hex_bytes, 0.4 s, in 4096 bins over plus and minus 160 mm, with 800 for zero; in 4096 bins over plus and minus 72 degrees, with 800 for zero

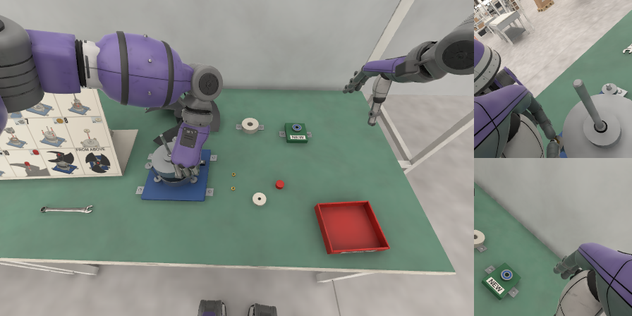R 301 328 391, 0 100 0, -15 0 99, 96, tips 15 -12 123, 21 106 124, 4 106 125, -13 107 122. L -123 446 280, -4 100 7, 29 -5 96, 0, tips 18 -35 106, 19 -55 108, 6 -44 70, -10 -40 62. Base. Head 4 55. Camera 536, 0 82 57, 100 0 0

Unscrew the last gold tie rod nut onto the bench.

8008008008008008000008008008008008008008008008008008008007F581D80483D842393FF88008008008008008008017FF7DB8007F97DB800800800800800
